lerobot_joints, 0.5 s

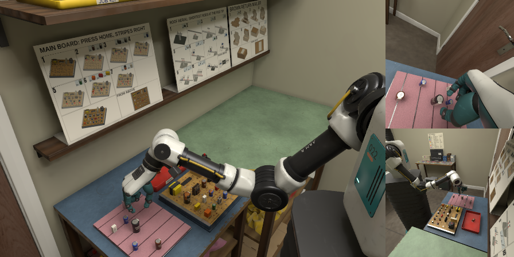R joints 27 5 88 26 -84 -34, 558 -200 82, 0 0 -100, 80 61 -1, 15, tips 15 26 124, 15 68 126, 6 44 74, -10 40 66, -22 39 60. Torso joints 402. Base. Camera 303 387 735, 13 -85 -52, -99 -16 1
{"j1.pos": 26.8, "j2.pos": 5.1, "j3.pos": 87.7, "j4.pos": 26.2, "j5.pos": -83.8, "j6.pos": -34.1, "grip.pos": 15, "thumb_x.pos": 15.2, "thumb_y.pos": 26.0, "thumb_z.pos": 124.5, "index_x.pos": 15.4, "index_y.pos": 67.8, "index_z.pos": 125.7, "middle_x.pos": 6.4, "middle_y.pos": 43.7, "middle_z.pos": 74.1, "ring_x.pos": -9.9, "ring_y.pos": 40.4, "ring_z.pos": 66.4, "little_x.pos": -21.5, "little_y.pos": 38.7, "little_z.pos": 59.7, "t1.pos": 401.8, "forward.pos": 0.0, "left.pos": 0.0, "turn_left.pos": 0.0}

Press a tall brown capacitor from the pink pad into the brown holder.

{"j1.pos": 36.0, "j2.pos": 2.7, "j3.pos": 72.9, "j4.pos": 38.1, "j5.pos": -96.7, "j6.pos": -68.4, "grip.pos": 15, "thumb_x.pos": 14.5, "thumb_y.pos": 25.5, "thumb_z.pos": 124.5, "index_x.pos": 14.4, "index_y.pos": 68.1, "index_z.pos": 125.6, "middle_x.pos": 6.2, "middle_y.pos": 43.8, "middle_z.pos": 74.0, "ring_x.pos": -9.9, "ring_y.pos": 40.5, "ring_z.pos": 66.3, "little_x.pos": -21.1, "little_y.pos": 39.1, "little_z.pos": 59.4, "t1.pos": 401.8, "forward.pos": 0.0, "left.pos": 0.1, "turn_left.pos": 0.0}
